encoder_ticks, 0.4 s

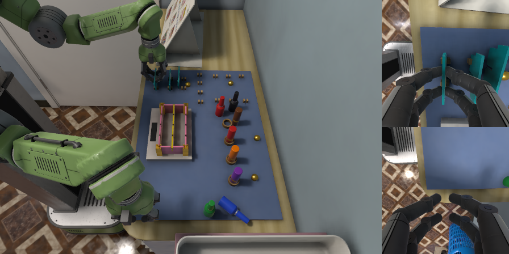R joints 20 -31 81 61 58 -145 37, 423 -321 998, 0 0 -100, 100 1 0, 11, tips 18 -14 147, 18 13 146, -18 14 146, -18 -14 146. L joints 0 -33 66 73 130 134 -50, 416 198 935, 0 0 -100, 100 0 0, 0, tips 19 4 145, 18 -9 146, -18 -9 146, -18 4 145. Torso joints 812. Base. Camera 531 -461 1570, 2 55 -83, 100 -1 2
2273,1696,2968,2746,2703,400,2474,11,18,-14,147,18,13,146,-18,14,146,-18,-14,146,2048,1671,2801,2880,3527,3576,1480,0,19,4,145,18,-9,146,-18,-9,146,-18,4,145,812,0,0,2048

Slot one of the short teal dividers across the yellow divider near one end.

2273,1697,2968,2745,2703,400,2474,11,18,-14,147,18,13,146,-18,14,146,-18,-14,146,2012,1663,2924,2841,3407,3734,1495,0,19,-22,128,18,30,118,-18,30,118,-18,-34,116,812,0,0,2048
